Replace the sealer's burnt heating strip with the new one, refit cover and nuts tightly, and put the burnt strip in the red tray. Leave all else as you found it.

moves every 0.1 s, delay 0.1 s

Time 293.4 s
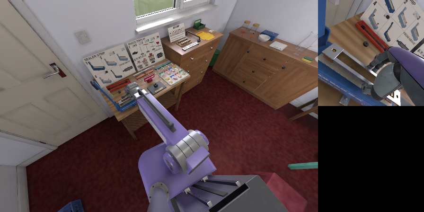C557 R434686394502600502439500579031t516525622i524571623m507571623r492529565l483531557e468632353

Rt501517495m499491497
Rt501516495i499492499
Rt501517495
Rt502519494i499491499m500490497
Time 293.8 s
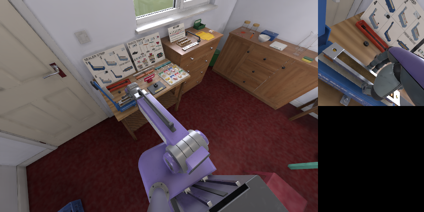C557 R434686394502600502439500579031t515525622i524571623m506571623r492529565l483531557e468633353

R501501500t501518495m500491497
R501503500t501516495i499492498
R501505500t501514496i499493499m500492498
R501505500t501513496m500493498
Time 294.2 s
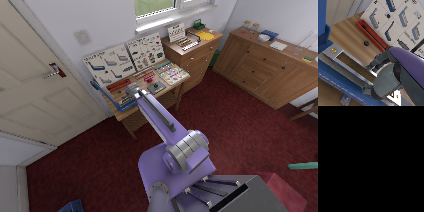C557 R434687394502600502439500579031t515525622i523571623m506571623r492529565l483531557e468633353

R501505500t501515496m500492498
R501504500
R501504499t501514496
R501503499i500493499
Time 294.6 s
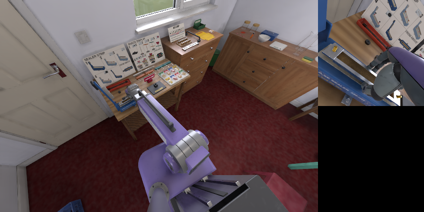C557 R434690394502600502439500579031t515525622i523571623m507571623r492529565l483531557e468635353

Rt501513497m499493498
Rt501512497i500494499
hold
hold
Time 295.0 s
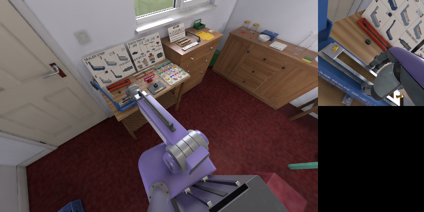C557 R434690394502600502439499579032t515524622i524571623m506571623r492529565l483531557e468636353

R501500500t500506499i500497500m500497499r500500499l501500500
Rt500501500i500500501m501500500r500499500l499500500
Rt500499500i500501500m500501500r499500500l500500501
Ri500501500m500501500r500501500l500500501
Rt500499500i500501499m500501500r500501500l501500500
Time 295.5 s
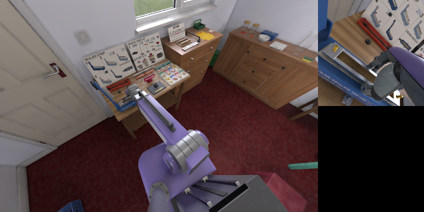C557 R434691394502600502439500579035t515523622i524573624m506573623r492529565l483531557e468636353

Rt500499500i500501499m500501500
Rt500495500i500505499m500505500l500500501
Rt500492500i500508499m500508500r500500503l500500503
Rt500493500i500506499m500506500l500500508
Rr499501510l500500508
R501497500t500499500l500501509
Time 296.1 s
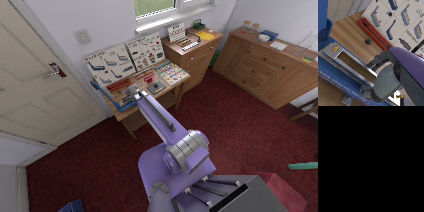C557 R434691394502600502439500579048t515516622i524579623m506580623r492529568l483531560e468636353

R501494500r499501506
R501489500r500501503l500502505
R501484500r500501502l500501502
R498480502t500504500i500496500m500496500l500501503
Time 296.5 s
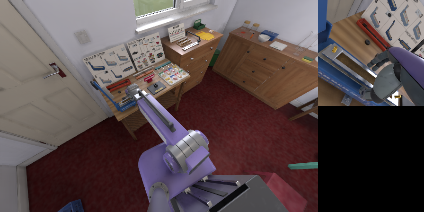C557 R434689394502600502439500579050t515515622i524580623m506580623r491531577l482531568e468634353

R492477507500499501500t500505500i500495500m500494500
R483480515499499502500i500495500
R472488525499500503500i500496500
R462495534499500505500
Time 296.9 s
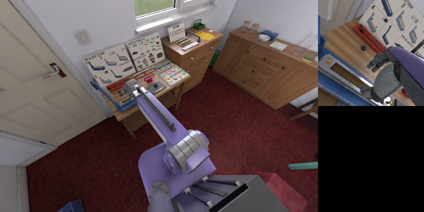C557 R431680397501600501438499578041t515519622i524576623m506575623r492531578l482532570e466628356

R457499538498500506500t500501500
R457501538498500506500t500502499i499498500m500498499
R458502537499500506500t500507499i499496500m500496499r500499497l501500498
R462506534500500505500t499501500i500501500m500500499r500500499l500500501
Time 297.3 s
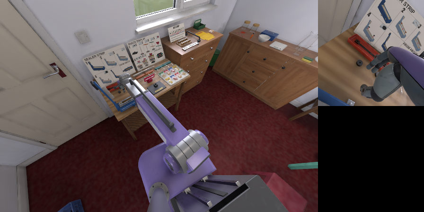C557 R414680411494600498438498579038t516521622i524573623m506574623r492531578l482532570e452628372

R468513529500501505500i500502500m500501500
R476520521r500500501
R487526512500500503500
R495528505
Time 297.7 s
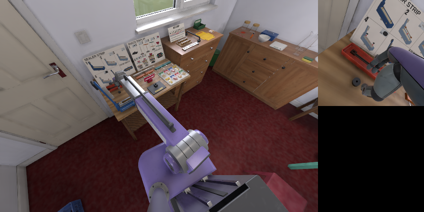C557 R400685423489599497439495579036t515522622i524573623m506573622r492531578l482532570e441634384

R500526501500500501500
R501520499
R502515499
R502509500
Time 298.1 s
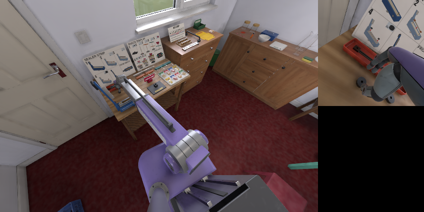C557 R398696424488599497439495579037t515522622i523574623m506573622r492531579l482532571e440643386

hold
R501500499
hold
hold
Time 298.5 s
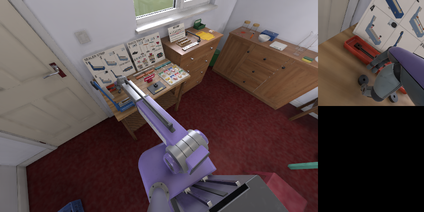C557 R398698424487599497439495579037t515522622i523574623m506573622r492531579l482532571e440646386

R500505500
R498510501
R499512500
R500510500
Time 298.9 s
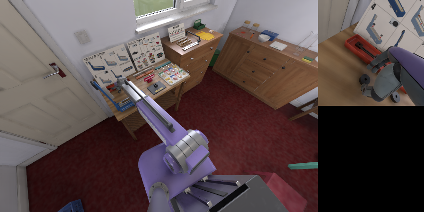C557 R398701424488599497439495579037t515522622i523574623m506573622r492531579l482532571e439649387

R501507500
R501504500t500502500i500498500m500499500
R501502499t500506500i500495500m500496500
Ri500495500
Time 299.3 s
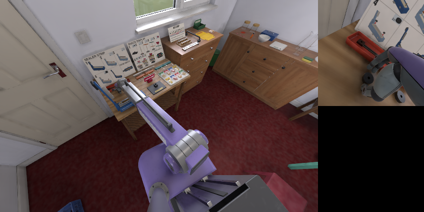C557 R398704424488599497439495579037t515522622i523573623m506573622r492531579l482532571e439651387

Rt500505500i500495500m500496500
Rt500505500i500495500m500496500
Rt500503500m500496500
Rt501503499m500499500r500500499l500501500
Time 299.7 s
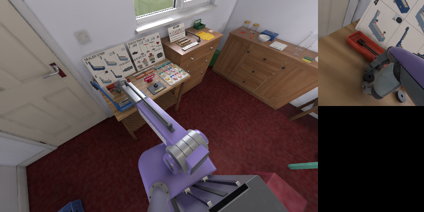C557 R398704424488599497439495579025t515528622i523567623m506568622r492531579l482532571e439651387

Rt501513496i499494499m500495499r500499497l501500498
R501499500t502521492i499490497m500491497r500499496l502499496
R501496500t502519493r500499496l502499496
R502492500t502517494i499489497r500499496l502499496
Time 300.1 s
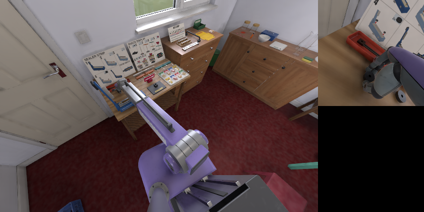C557 R398705424488599497439495579021t515530621i524566623m506566623r492531577l482532569e439651387

R502487500t501510497i499492499m499494498r500499496l502499496
R501481499r500499496l501499496
R501472499i499493499r500499496l501499496
R502464499t501509498i499494499m500496499r500499496l501500497
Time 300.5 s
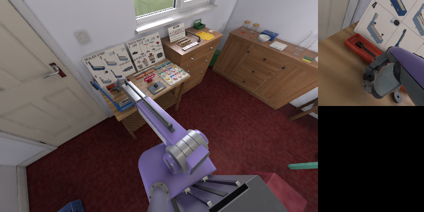C557 R398700424488599497439495579020t515530621i524565623m506566623r492530573l484530563e439647386

R506457493500498500500t501507498i499495499m500497499r500499496l500500497
R512454485500494500500t501506498i499496499m500498499r500499496
R522463471500488500500t501505499i499497499r500500497l500501500
R531477459500483500500
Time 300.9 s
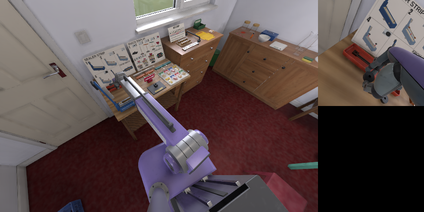C557 R400684421488599497436495577021t515529622i524565623m506566623r492528569l484530559e442633384

R536488452500480500500t501507498i499496499r500501499l500501502
R535494452499480500500t502511497i499494499m500496499r500501498l500501501
R532497456499482500500t502512497r500500497l500500499
R528498460499484500500i499493499m500495499r500500496
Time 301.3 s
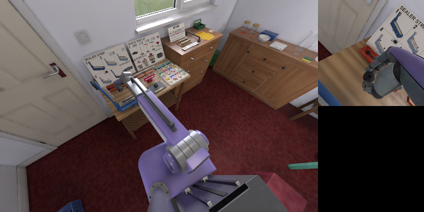C557 R413678404489599495419494558021t515529622i524565623m506566622r492529568l483531560e457628373

R520499463499486500500t501510497l501500498
R512501467499488500500t500508498i499494499m500496499r499500497
R500503474499493500500t500506498i499495499m500498499l501500500
R491505480499497500500t500504498i499496499m501499499r499501500l501500502
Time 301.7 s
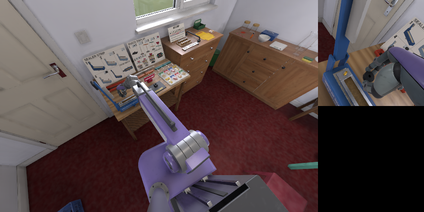C557 R421678389490599493409494541021t515530622i524565623m506566623r492529565l483531557e466628363

R488505486t500504499i500497500r500501502l500500504
R490504491499499500500t500503499m501500500r500501504l500500506
R495501495t501507498i500496499m500498499
Rt501506498r499500500l501500502
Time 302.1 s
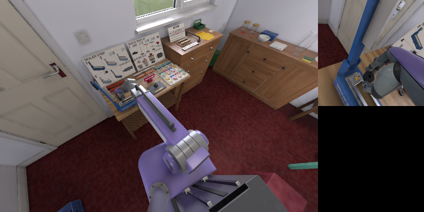C557 R417680382491599491408495539022t515529622i524565623m507566622r492530568l483531560e463629359

Ri499497499
Ri499496499
Rt501510498i499494499m500496499r500500497l501500499
R500500497t501512497i499493499m500495499r500500496l501500498
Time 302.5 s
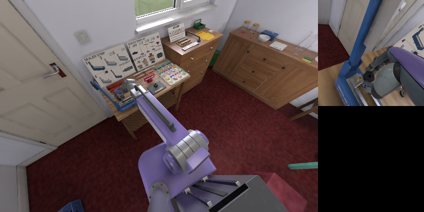C557 R416680382491599491408495538022t515529622i524565623m507566622r492530569l483531561e463629359

R499502490t501513497l501500497
R499503488t501511497r500500496
R500503492t501508498i499494499m500496499r500499496
R501503498t501506498i499495499m500498499r500500497
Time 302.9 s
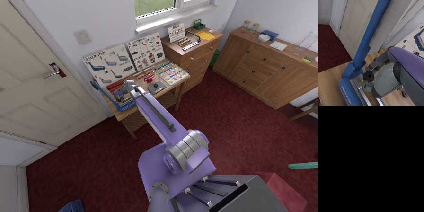C557 R416681379491599491408495538021t515530622i524565623m507566623r492530566l483530558e463630356

R501502500t501504499i499496499r499500500l501501502
R501502500t501504499i499497499m500499499r500500502l501501504
R501503500r500500503l501501505
R501504500500497500500r500500503
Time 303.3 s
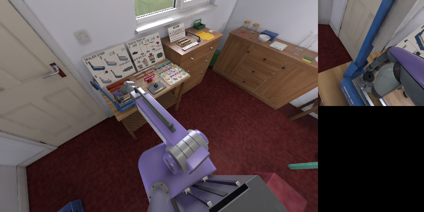C557 R415682378491599491408495538022t515529622i524565623m507566622r492529566l483531559e462631356

R501505500500491500500l501500503
R502506500500487500500t501507498i499496499m500498500r499500499
R501506501500486500500t501508497i499495499m500497499r500500497l501500500
R501504501500489500500l501500498
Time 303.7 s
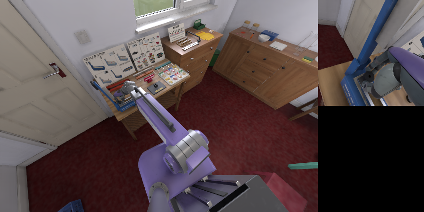C557 R416684378492599490404495529022t515529622i523565623m507567622r492529570l483531562e462633359

R501501500500494500500t501508498r500500496
Rt501510497i499494499m499496499r500500496l501500498
Rt501512497i499492499m499495499r500500496l501500498
R501498500500500501500t501511497
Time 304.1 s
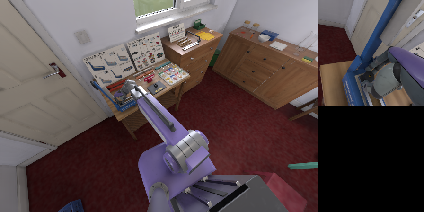C557 R416686378493599490402495518021t515530622i523566623m506566622r492529567l483531559e462634362

Rt501510497i499493498m500496499r499500497l500500499
Rt501508498i500495499m500497499
R501499500500501500500t501505499i500497499m501499500r499500499l501500501
R500499501500508500500t501504499r500500501l501500503
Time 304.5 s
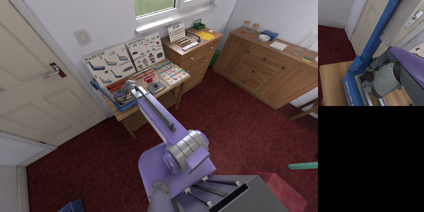C557 R416686379492599490402494518021t515530622i523565623m506566622r492529564l482531557e462634362

R499499501500517500500m500499500r500500503l501500504
R500499500500529500500t500505499r500501503l501501505
R500500500500538500500r499501502
R500500499501544500500t501509497m500499499
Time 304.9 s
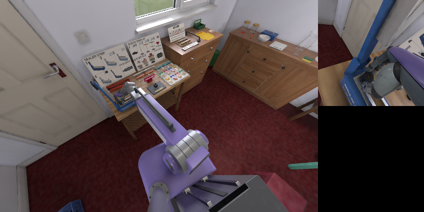C557 R415686379491599491408495540022t514528622i524564623m506565623r492529568l483531560e462634356

R500500498501544500500t502510497r500500498l501500500
R500500498501545500500m500498499r500499496l501500499
R499499499501545500500t504512497i499495499m500497499l501500498
R499499500501544499500t505515496i499494499m500495499r500500496l501500498
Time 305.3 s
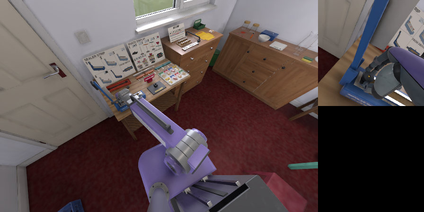C557 R415686379487599497448496585021t513529622i524564623m506565622r492530568l483531561e457634341

R499499500501541499500t504512497i499495499m500496499r500500497
R499499500502533500500t501504499i500499500m500499500r499500500l500500501
R499499501502522500500t500499500i500501500m500501500r500500502
R500499501501505499500i500502500m500501500
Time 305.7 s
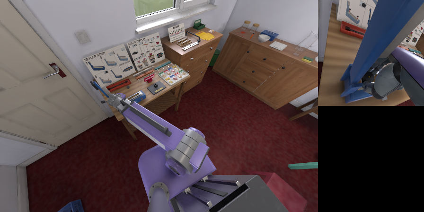C557 R415686379488599506504495600022t512528622i524564623m506565623r492529566l482531559e443634333

R501499501500488499500t501499500i500502500m500501500
R502500501499471500500i500502500m500502500
R502500500499460500500t500498500i500504500m500504500
R502500501500454500500t500496499i500504500
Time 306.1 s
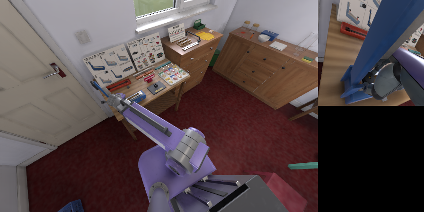C557 R415686379488599504489495599025t513526622i524566623m506566623r492529568l482531560e447634335

R502499501500453501500i500504500m500503500r500500501l500500502
R502499502500453501500t501498500m500502500r499500504l500501504
R501498502500453501500t502503500i500499500m500499500r499502510l500502511
R500498502500454502500t502505500i500496500m500496500
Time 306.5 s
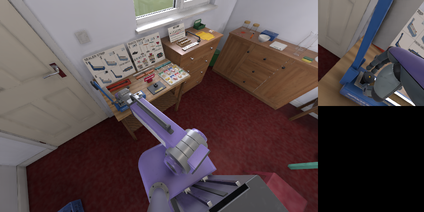C557 R415686379490599495426496567033t513522622i524571623m506571623r492529570l482531562e461634349

R500498501499458502500t501505500
R500498501499469501500t501504500i500496500m500496500
R501498501499483501500t501500500i500501500m500501500l500500501
R501499500499499501500t501507498i500498499m500498499r500499498l500500499
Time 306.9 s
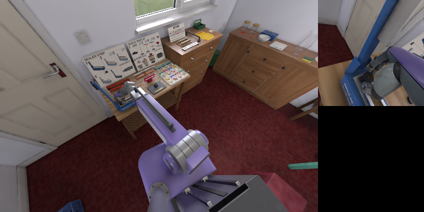C557 R415686379492599491403495526025t515526622i524566623m506567623r491532578l482532570e461634360

R501499499500513501500t501516495i499494499m500494498r500499496l501499496
R501499499500528500500t502525490i498488497m499488495l502499496
R501499498500539500500t502525490r500499496l502500496
R501499499500544500500t504525490i499488497m500491497r500499496l502500496
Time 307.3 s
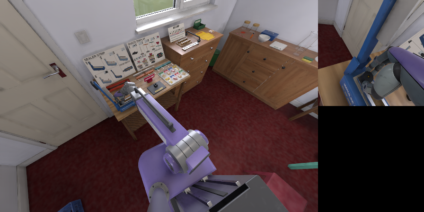C557 R415686379490599492411495546019t514529621i523564622m506562621r491531575l483531567e462634352

R500499498500545500500i499488497r500499496l501499496
R499499498501545500500t506523491r500499496l501499496
R499499499501545500500t506521492i498489497m499492497r500499496l500499496
R499499499501544500500t507518494i498492498m499494497r500499496l501500496
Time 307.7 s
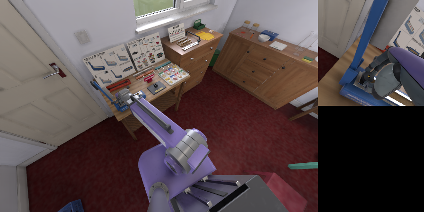C557 R415686379487599498448496585018t512530621i524564622m506563622r492530572l483531562e457634341

R499499499501542499500t506512497i499495499m500496499l500500498
R499499500501533499500t502504499i500498500m501499500r500500501l500500501
R499499500501522500500t499500500i501500500m501500500r500501502
R499499500501504500500m500501500l500500502
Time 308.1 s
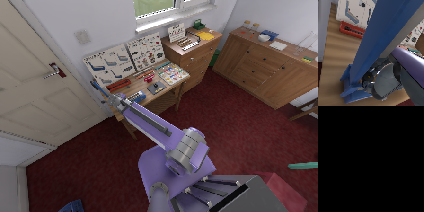C557 R415686379488599505501495600020t512529621i524564623m506563622r492529569l483530559e445634334

R500499501500488499500t501500500i500501500
R500500501500472499500t502500500i500502500m500501500l500500501
R501500501499460500500t502498500i500504500m500503500
R502500500499454501500t502495500i500505500m501506500r500500502l500500502
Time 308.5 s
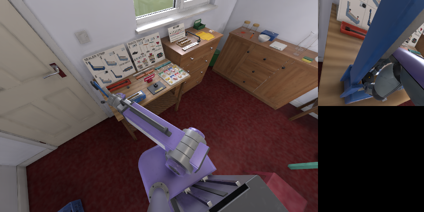C557 R415686379489599504489495599023t511527621i524565623m506565622r492530571l483530561e447634335

R502499501500453501500t503495500i500504500m500506500r500501503l499501504
R502499502500453501500i499503500r500500504l499501505
R501498502500453501500t502503500i499500500m500499500r499501505l499502508
R500498502500455502500t501505500i500497500m500496500
